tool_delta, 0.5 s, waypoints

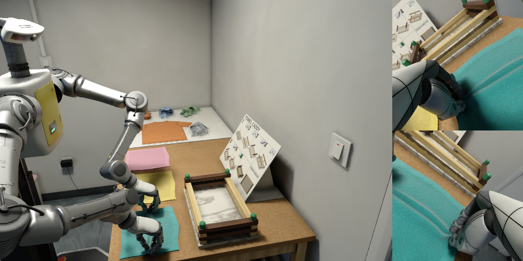R -175 750 726, 2 100 1, 98 -2 19, 3, tips 16 34 134, 23 52 135, 6 54 136, -11 51 131. L -214 752 920, 1 100 0, -98 1 -20, 3, tips 17 -42 133, 25 -63 135, 7 -61 136, -11 -56 132. Base. Camera 771, -1 39 92, 100 2 0

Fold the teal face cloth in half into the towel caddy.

R499500496500500500497t502524492i498488495m499491496r500501500 L500501495500500500497t501482493i498509497m499509496r500500500 B500500500
